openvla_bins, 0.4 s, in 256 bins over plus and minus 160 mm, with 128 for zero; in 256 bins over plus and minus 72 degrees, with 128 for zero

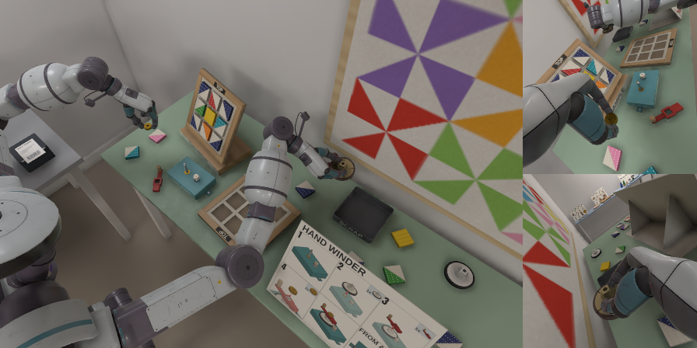R 271 -26 1158, 83 10 55, 19 88 -45, 15, tips 21 33 154, 24 80 155, 9 56 79. L -427 -185 1264, 2 57 82, -100 1 2, 12, tips 22 -35 152, 23 -79 155, 9 -56 78. Base. Camera 1099, -2 -58 -81

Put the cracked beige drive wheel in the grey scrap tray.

180 192 117 117 130 148 1 128 128 128 128 128 128 128 128 128 128 128 128 128 128 128 0 128 128 128 128 128 128 128 128 128 128 128 128
